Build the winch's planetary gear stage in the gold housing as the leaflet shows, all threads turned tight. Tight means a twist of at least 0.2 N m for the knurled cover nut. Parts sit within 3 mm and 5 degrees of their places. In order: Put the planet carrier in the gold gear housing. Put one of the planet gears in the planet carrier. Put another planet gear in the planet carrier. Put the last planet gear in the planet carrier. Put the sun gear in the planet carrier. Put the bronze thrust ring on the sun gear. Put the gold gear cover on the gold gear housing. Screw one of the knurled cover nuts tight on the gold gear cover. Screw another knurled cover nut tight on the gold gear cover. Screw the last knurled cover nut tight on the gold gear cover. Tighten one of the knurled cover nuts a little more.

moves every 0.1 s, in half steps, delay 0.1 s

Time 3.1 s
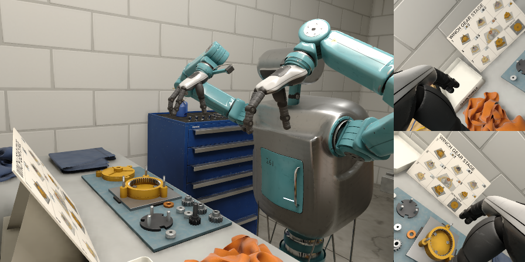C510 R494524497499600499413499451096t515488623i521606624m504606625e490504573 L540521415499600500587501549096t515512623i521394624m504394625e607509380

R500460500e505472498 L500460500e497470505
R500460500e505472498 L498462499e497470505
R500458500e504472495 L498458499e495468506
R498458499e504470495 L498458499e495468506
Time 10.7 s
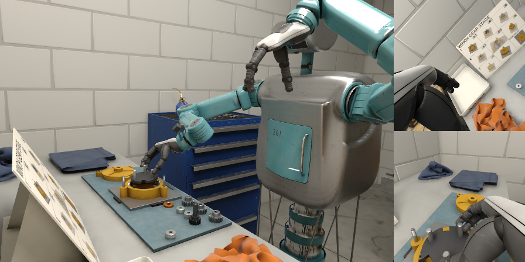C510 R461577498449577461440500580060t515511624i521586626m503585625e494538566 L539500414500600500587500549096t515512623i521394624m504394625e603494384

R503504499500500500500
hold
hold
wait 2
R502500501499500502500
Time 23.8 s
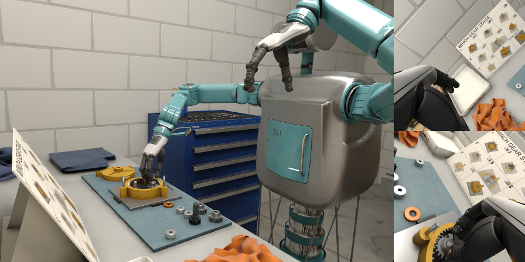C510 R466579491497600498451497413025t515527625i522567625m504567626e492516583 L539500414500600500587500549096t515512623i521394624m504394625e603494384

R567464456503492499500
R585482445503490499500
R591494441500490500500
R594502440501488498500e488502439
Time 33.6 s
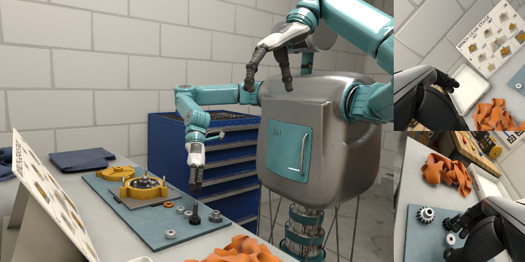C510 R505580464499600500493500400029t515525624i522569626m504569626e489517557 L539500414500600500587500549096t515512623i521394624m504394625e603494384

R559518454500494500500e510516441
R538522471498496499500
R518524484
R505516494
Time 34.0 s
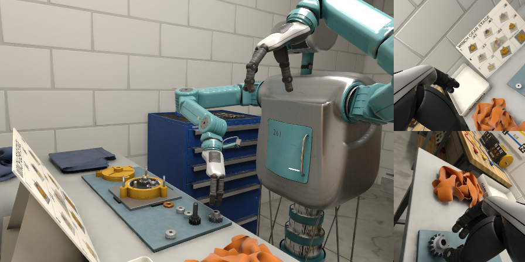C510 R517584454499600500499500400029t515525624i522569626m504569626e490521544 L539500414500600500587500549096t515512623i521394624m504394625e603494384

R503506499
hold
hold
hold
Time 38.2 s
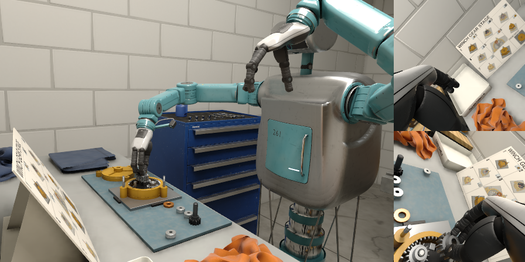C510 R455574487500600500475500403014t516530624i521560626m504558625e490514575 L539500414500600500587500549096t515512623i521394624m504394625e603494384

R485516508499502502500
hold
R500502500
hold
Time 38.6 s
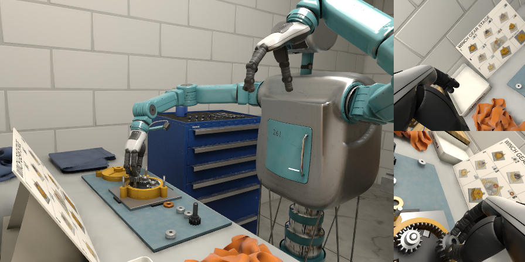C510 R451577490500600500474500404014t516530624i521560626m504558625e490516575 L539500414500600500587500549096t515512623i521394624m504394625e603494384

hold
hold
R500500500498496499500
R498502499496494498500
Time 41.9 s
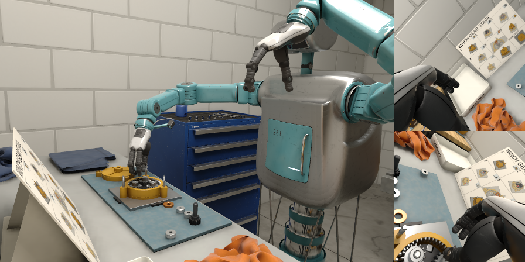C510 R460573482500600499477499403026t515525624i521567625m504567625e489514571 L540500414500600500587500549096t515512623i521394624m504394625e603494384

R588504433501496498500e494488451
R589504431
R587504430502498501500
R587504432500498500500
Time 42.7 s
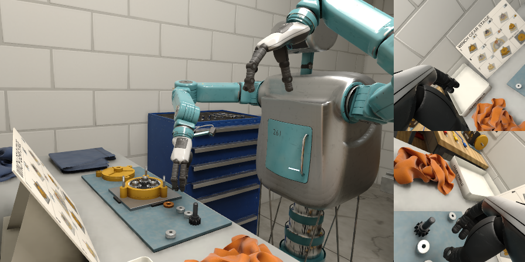C510 R494575455501600500481500402026t516526624i521567625m504567625e489512550 L539500414500600500587500549096t515512623i521394624m504394625e603493384

R538518471
R520522485
R507516494
R503506499
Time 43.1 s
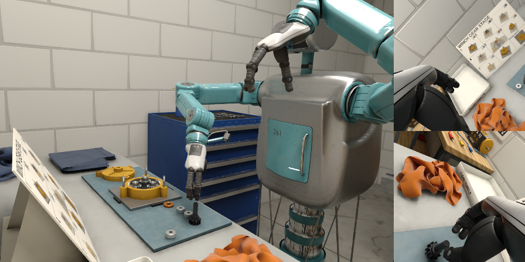C510 R503578448501600500481500402026t516526624i521567625m504567625e491515541 L539500414500600500587500549096t515512623i521394624m504394625e603493384

hold
hold
hold
R498516499t500503500i500499500
R496530498t500507498i500497499m500498499
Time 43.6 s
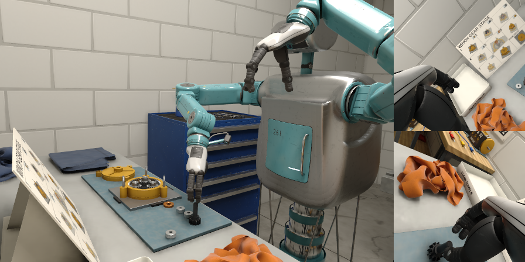C510 R503579448501600500481500402026t516526624i521567625m504567625e491515541 L539500414500600500587500549096t515512623i521394624m504394625e603493384

R496540498t500502500i500499500m500499500
R498540499t500505499i500497500m500498500
R500534500t500508498i499494499m500497499
R500524500501500503500t499500500i499500500m501500500e503506495
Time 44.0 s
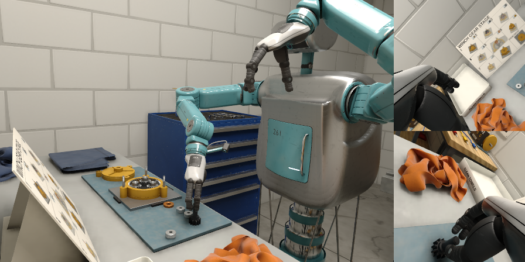C510 R502586447501600500481500402020t516530624i521565625m504566625e491520541 L539500414500600500587500549096t515512623i521394624m504394625e603493384

R500512500t499495501i500503500
Rm500501501
hold
L500500500
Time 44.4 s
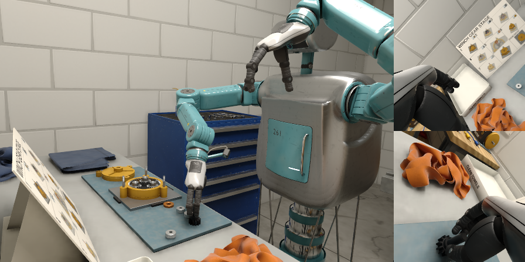C510 R502589447500600500481500402021t515529624i521565625m504565625e492521540 L539500414500600500587500549096t515512623i521394624m504394625e603493384

hold
Rt501505500i500497500m500495500
hold
Rm500495500
Rt500504500i500497500m500495500
Rm500495500
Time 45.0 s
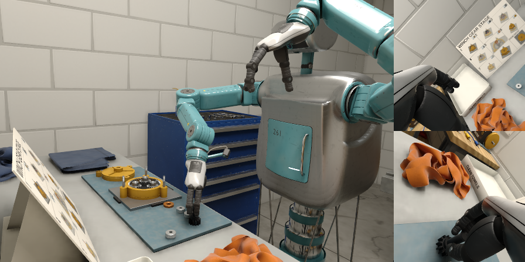C510 R502589448500600500481500402014t515533624i521563625m504561625e492521540 L539500414500600500587500549096t515512623i521394624m504394625e603493384

Rt500503501i500497501m500495500
Rt500499500i500497500m500499499
Ri500496500m500500499
Ri500494500
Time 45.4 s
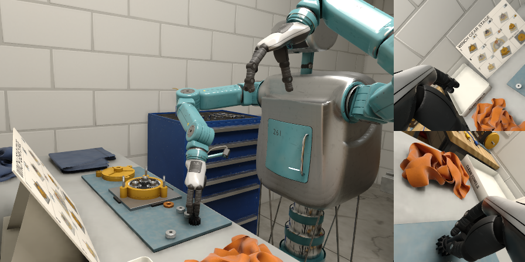C510 R502589447500600500481500402009t515535625i521560626m504557626e492521540 L539500414500600500587500549096t515512623i521394624m504394625e604493384

Rt500505499i500499500m500498500
Rt501511497i500497498m500497499
hold
R500488500i499496498m500497499
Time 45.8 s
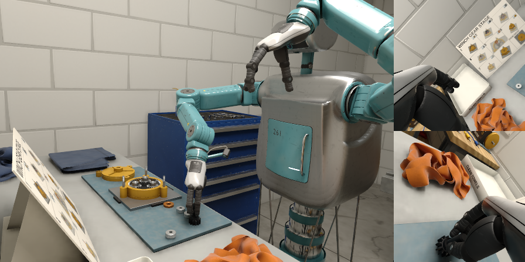C510 R502589448500600500481500402007t515535624i521558626m504556625e492521540 L539500414500600500587500549096t515512623i521394624m504394625e603493384

R500464500
R493438506t500509497i499494498m501496498
R484418515t500508498
R469420534498500499500t500509497
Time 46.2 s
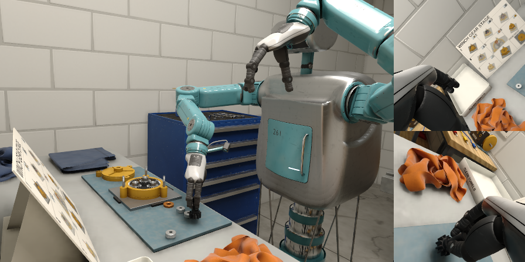C510 R502582448499600500481500402006t516537624i521558625m504556625e491517541 L539500414500600500587500549096t515512623i521394624m504394625e603493384

R447440557497500501500t500511497i500493498m500495498e486460568
R431462574t500512496i500492497e488472583
R424476579499502502500e494484585
R424482579e499494583
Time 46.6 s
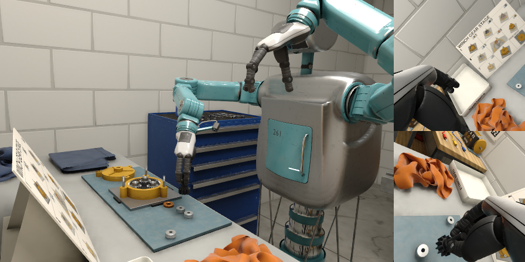C510 R490569461499600499481499402005t516537624i521558625m504556625e488509559 L539500414500600500587500549096t515512623i521394624m504394625e603494384

R424484579e504496581
R424484579499502502500e509496577
R423482581e511498571
R424486579499500502500e513502563
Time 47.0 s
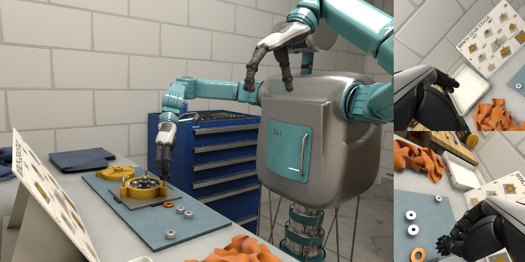C510 R476566476498600498480498402005t515537624i521558625m504556625e489508572 L539500414500600500587500549096t515512623i521394624m504394625e603494384

R424494577e512508554
R437514564499502502500e512514541
R460540543e507520523
R479548521e503520508
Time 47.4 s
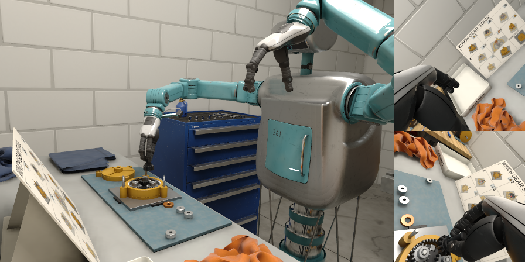C510 R461565492497600497479496402005t515537624i521558625m504556625e492510583 L539500414500600500587500549096t515512623i521394624m504394625e603494384

R492546507500500500500e500518500
R497528501
R502512501
hold
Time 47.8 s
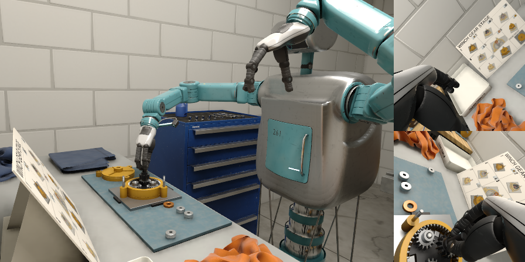C510 R458574495497600497479496402005t515537624i521558625m504556625e492513584 L539500414500600500587500549096t515512623i521394624m504394625e603494384

Ri499493498m501494497
hold
hold
R500502500502500501500
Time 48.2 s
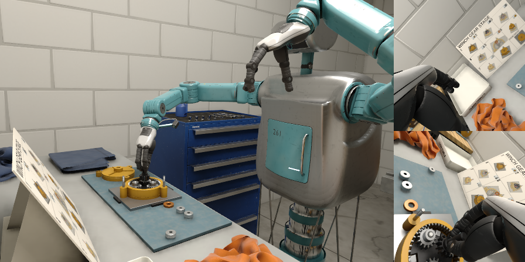C510 R458575495497600497479496402005t515537624i521558625m504556625e492514584 L539500414500600500587500549096t515512623i521394624m504394625e603494384

R499504502
R499506502502500501500
R499508502
R500510500
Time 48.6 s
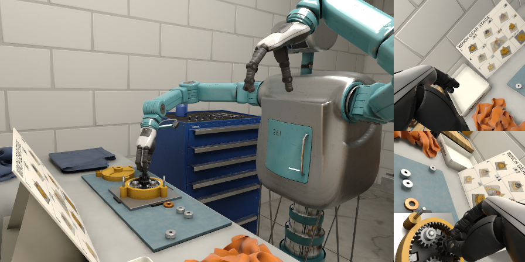C510 R458575495496600498479497402005t515537624i521558625m505556625e492514584 L539500414500600500587500549096t515512623i521394624m504394625e603494384

R500510500
R500508500
R500508500
R500510500
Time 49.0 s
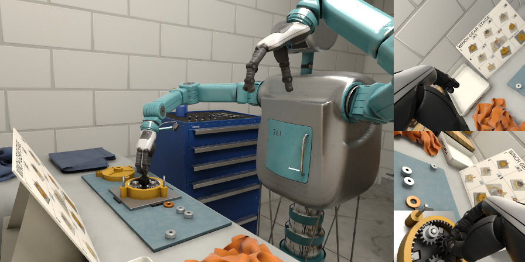C510 R458578495496600498479497402005t515537624i521558625m505556625e492515584 L539500414500600500587500549096t515512623i521394624m504394625e603494384

R500510500
R500510500
R500510500
R500510500
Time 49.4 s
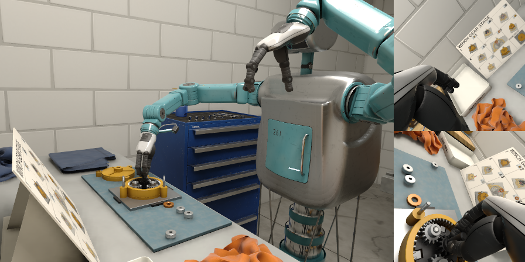C510 R458580495496600498479497402005t515537624i521558625m505556625e492516583 L539500414500600500587500549096t515512623i521394624m504394625e603494384

R500508500
R501508498
R501508498
R500506500
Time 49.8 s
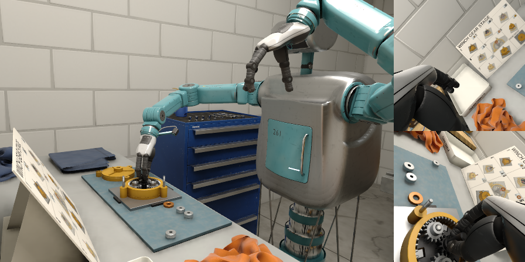C510 R458582495496600498479497402005t516537624i521558625m505556625e492517583 L539500414500600500587500549096t515512623i521394624m504394625e603494384

hold
hold
Rt500505499i500496499m500497499
R502498501t500499500i500499500m500499500
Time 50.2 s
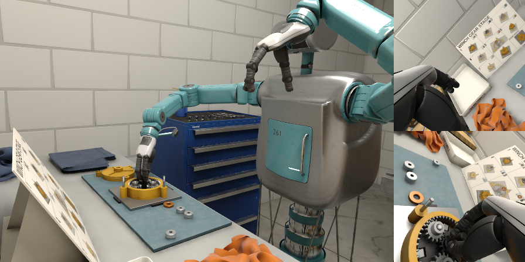C510 R458583495496600498479497402005t516537624i521558625m505556625e492517583 L539500414500600500587500549096t515512623i521394624m504394625e603494384

R502496501i500501500m500501500
R500494500t500499500i500502500m500502500
R500488500t500499500i500503500m500503500
R500480500t500498500i500503500m500503500
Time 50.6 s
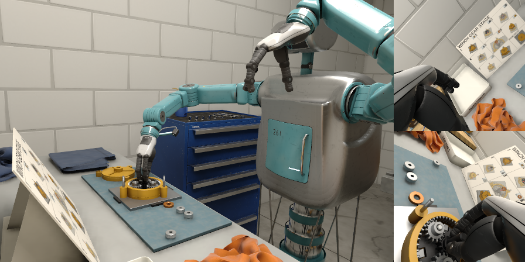C510 R458582495496600498479497402009t516535624i521559626m504558626e492517583 L539500414500600500587500549096t515512623i521394624m504394625e603494384

R500466500t500494500i500505500m500507500
R500456500
R500458500
R500470500
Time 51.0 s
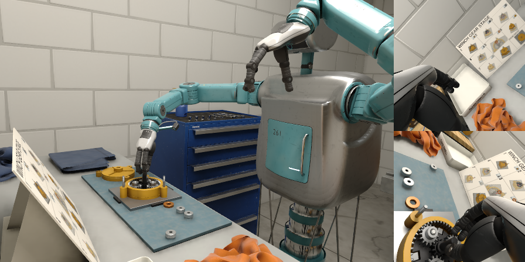C510 R458575495496600498479497402019t515530624i521564625m504564626e492514584 L539500414500600500587500549096t515512623i521394624m504394625e603494384

R500482500
hold
hold
hold
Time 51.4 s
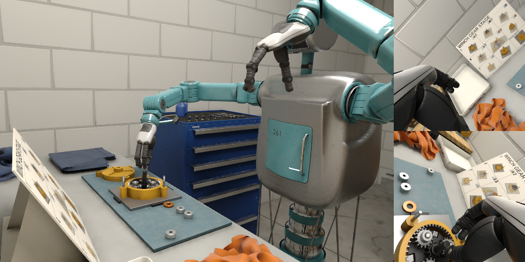C510 R458571495496600498479497402022t515529624i521565626m504566626e493513585 L539500414500600500587500549096t515512623i521394624m504394625e603494384

Rt500498500i500502500m500499499
Rt500490502i499512502m500492494
Rt500476502i497526502m501481477
Rt500467499i496531499m501480462
Rt500470497i495527496m502489464
Rm501496476
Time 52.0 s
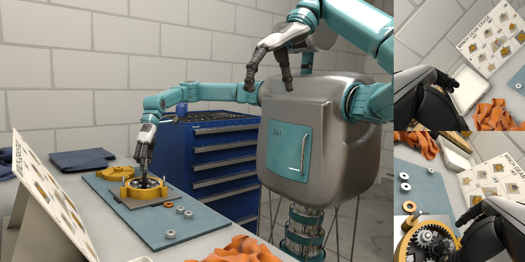C510 R458571495496600498479497402046t515507626i519590628m505546601e493513585 L539500414500600500587500549096t515512623i521394624m504394625e603494384

hold
Rm500499494
Rm500501496
R509502491500504500500t500509501i500495501
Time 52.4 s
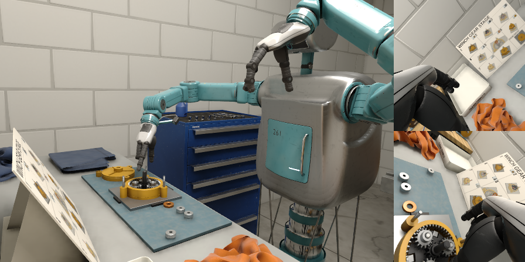C510 R458571495496600498479497402070t515489623i515605624m506542577e493513585 L539500414500600500587500549096t515512623i521394624m504394625e603494384

R527504475499510497500t500515501i500489501e496490489
R545508459497518492500t500514499i500488501e494488480
R558510446496526489500t500511494i500487494
R567514441497530488500t500510487i500487487
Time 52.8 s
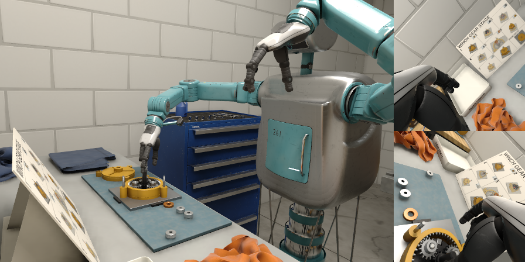C510 R465572489499600497469497405049t515504624i515593625m506544574e491511580 L539500414500600500587500549096t515512623i521394624m504394625e604493384

R568520439495534487500t501510484i501487483
R558534446495536487500t500507489i501491488
R545556459493536486500t500506494i500497495
R529572476495532487500t499501500i499501501
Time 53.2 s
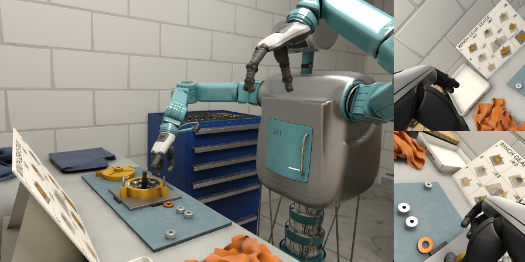C510 R478578477507599493447498415029t516515608i516576608m506544574e490517571 L540500414500600500587500549096t515512623i521394624m504394625e604493384

R512576488496524489500t500504499i500498499m500500498
R502564496496516494500t500501499i500499499m500500499
R500546500497508497500m500500501e503524495
R500528500m500500501
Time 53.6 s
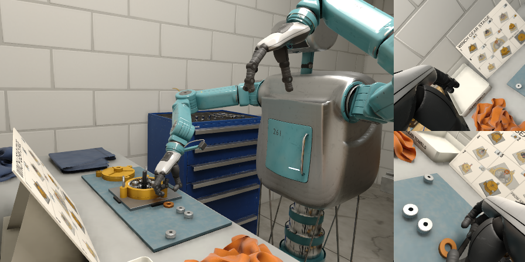C510 R481592474512599489435500424026t516518607i516575607m506544573e490525569 L539500414500600500587500549096t515512623i521394624m504394625e604493384

R497512501500502500500
hold
hold
hold
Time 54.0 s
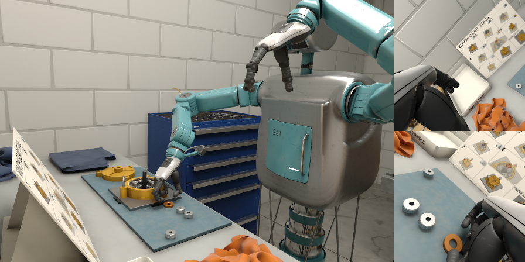C510 R481595474513598488434500425026t516518607i516576607m506544574e490526568 L540500414500600500587500549096t515512623i521394624m504394625e603494384

R502514501
R502528501
R502528501
R500522500
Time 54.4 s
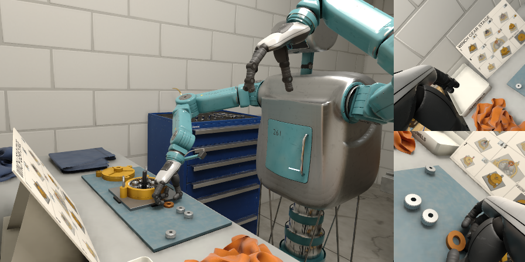C510 R481599474513598488434500425026t516518607i516576607m506544574e491528568 L539500414500600500587500549096t515512623i521394624m504394625e603494384

R500512500
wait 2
Rt500503500i500498500
Rt501505500i501495500
hold
